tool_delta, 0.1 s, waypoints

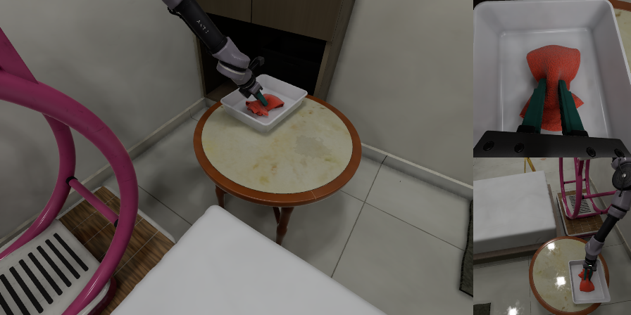R 91 559 815, 45 82 35, 62 0 -79, 19. Camera 1065, -1 73 68, 100 2 0

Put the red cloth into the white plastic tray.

R500500500500500500540
